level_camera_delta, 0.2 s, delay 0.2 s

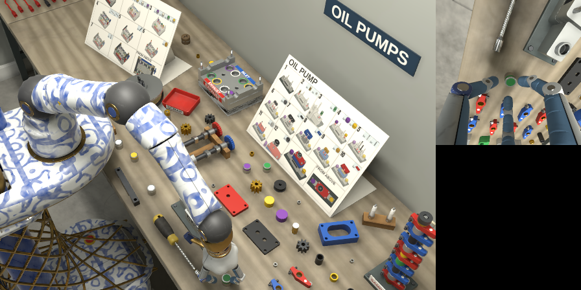R 21 1179 610, 9 99 6, 88 -11 47, 39, tips 0 -28 146, 24 14 147, -24 13 147. Base. Camera 1236, 0 74 67, 100 -1 0

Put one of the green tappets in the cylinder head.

R500523500500500500501t500500500i500500500m499500500 B500500500
